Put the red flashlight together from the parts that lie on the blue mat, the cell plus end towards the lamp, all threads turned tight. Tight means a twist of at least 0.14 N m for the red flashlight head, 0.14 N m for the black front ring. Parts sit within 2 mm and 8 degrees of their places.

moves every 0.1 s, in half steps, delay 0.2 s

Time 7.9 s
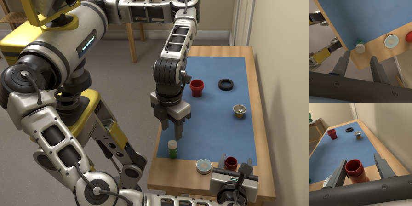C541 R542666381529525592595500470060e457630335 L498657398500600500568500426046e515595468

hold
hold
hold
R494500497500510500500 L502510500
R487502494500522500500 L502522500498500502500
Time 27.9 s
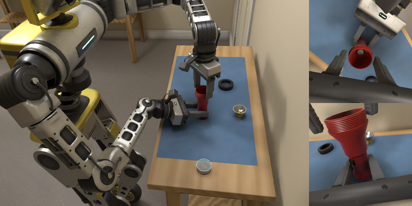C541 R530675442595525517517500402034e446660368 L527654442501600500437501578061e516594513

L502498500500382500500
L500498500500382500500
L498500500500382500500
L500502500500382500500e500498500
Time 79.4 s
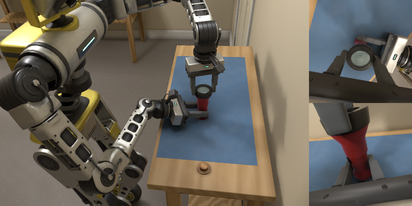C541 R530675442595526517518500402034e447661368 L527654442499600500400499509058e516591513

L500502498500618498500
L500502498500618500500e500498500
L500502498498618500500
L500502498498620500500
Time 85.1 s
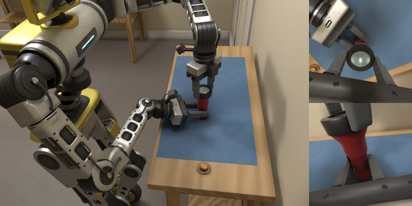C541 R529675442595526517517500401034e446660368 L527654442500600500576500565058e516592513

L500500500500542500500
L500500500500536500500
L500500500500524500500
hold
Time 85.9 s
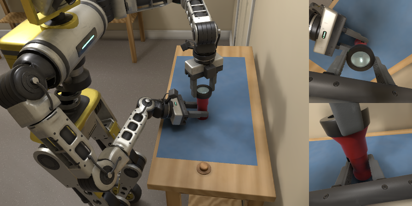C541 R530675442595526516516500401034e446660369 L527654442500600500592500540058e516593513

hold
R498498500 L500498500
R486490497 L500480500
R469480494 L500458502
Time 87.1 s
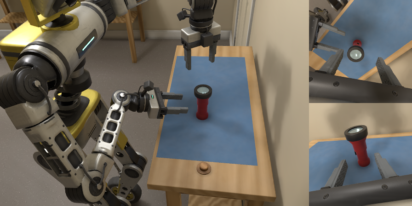C541 R510662439595526517517500402062e439663362 L525632452500600499592500539075e511583522

hold
hold
hold
hold
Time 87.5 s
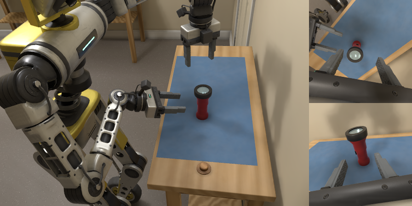C541 R509661439595526517517500401062e438663362 L525631453500600500592500539075e511583523

hold
hold
hold
hold
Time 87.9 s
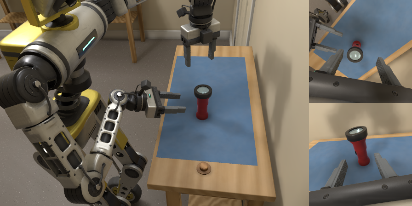C541 R509661439595526517517500401062e438663362 L525631453500600500592500539075e511583523

hold
hold
hold
hold
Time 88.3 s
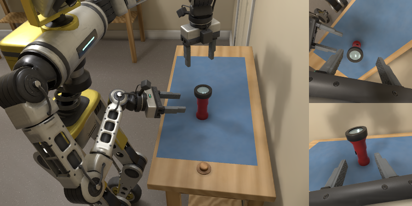C541 R509661439595526517517500401062e438663362 L525631453500600500592500539075e511583523

done
